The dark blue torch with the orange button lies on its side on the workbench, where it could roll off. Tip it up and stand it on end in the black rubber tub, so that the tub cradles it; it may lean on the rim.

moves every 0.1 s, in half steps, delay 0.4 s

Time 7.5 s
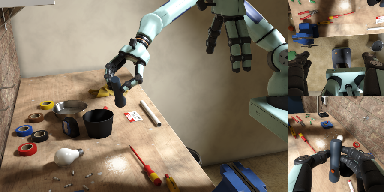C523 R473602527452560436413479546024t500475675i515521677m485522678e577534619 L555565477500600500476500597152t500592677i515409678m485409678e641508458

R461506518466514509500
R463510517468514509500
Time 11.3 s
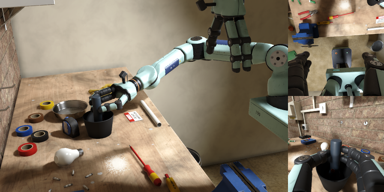C523 R454627536431514429429500570025t500474676i515522678m485522678e564603647 L555565477500600500476500597152t500592677i515409678m485409678e641508458

R512498512t500495500i500506500m500506500
R526492526t500489501i500512500m500512500
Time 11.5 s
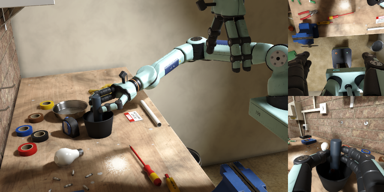C523 R454627536431514429428500570028t500473676i515523678m485524678e564604648 L555565477500600500476500597152t500592677i515409678m485409678e641508458

R537484538500502500500t500487501i500514500m500513500
R544474545t500487501i500513500m500512500
R549462550t500488500i500511500m500511500
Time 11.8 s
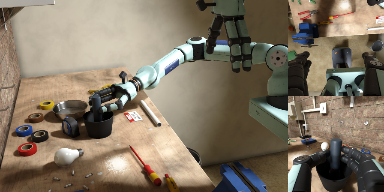C523 R454627536431514429428500570029t500472675i515524678m485524678e564604648 L555565477500600500476500597152t500592677i515409678m485409678e641508458

R553452552t500489500i500511500m500511500
R550446548t500491500i500510500m500510500
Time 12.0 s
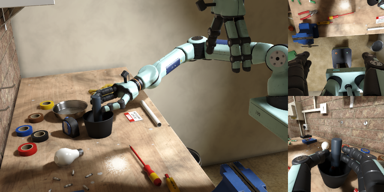C523 R457626538431514429428500570039t500468676i515529678m485529678e566603651 L555565477500600500475500597152t500592677i515409678m485409678e641508458

R542444543t500495500
R532448533t500499500
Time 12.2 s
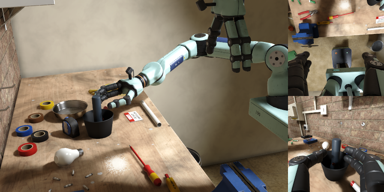C523 R462624543430514430429500570056t500459677i515538678m485537678e571600656 L555565477500600500476500597152t500592677i515409678m485409678e641508458

R525458524
R514476512
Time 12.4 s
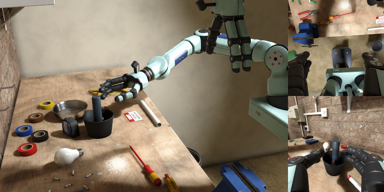C523 R467619549430514430429500570069t500452677i515544678m485544678e576595661 L555565477500600500476500597152t500592677i515409678m485409678e641508458

R503492505
hold
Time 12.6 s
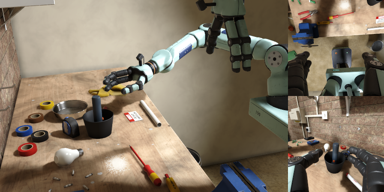C523 R472613554430514430429500570079t500448677i515549678m485549678e582590665 L555565477500600500476500597152t500592677i515409678m485409678e641508458

hold
hold
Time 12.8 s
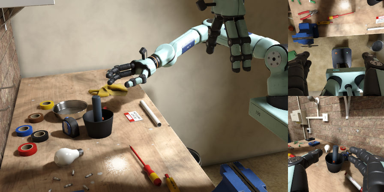C523 R475608556430514430429500570080t500448677i515550678m485550678e585585667 L555565477500600500475500597152t500592677i515409678m485409678e641508458

hold
hold
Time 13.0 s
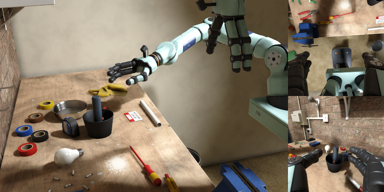C523 R475607557431514429429500570079t500448677i515550678m485550678e586585668 L555565477500600500475500597152t500592677i515409678m485409678e641508458

hold
hold
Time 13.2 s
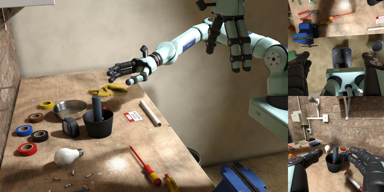C523 R475607557431514429429500570079t500448677i515550678m485550678e586585668 L555565477500600500475500597152t500592677i515409678m485409678e641508458

hold
hold
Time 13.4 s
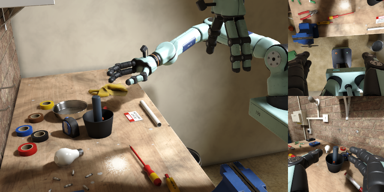C523 R475607557431514429429500570079t500448677i515550678m485550678e586585668 L555565477500600500476500597152t500592677i515409678m485409678e641508458

hold
hold
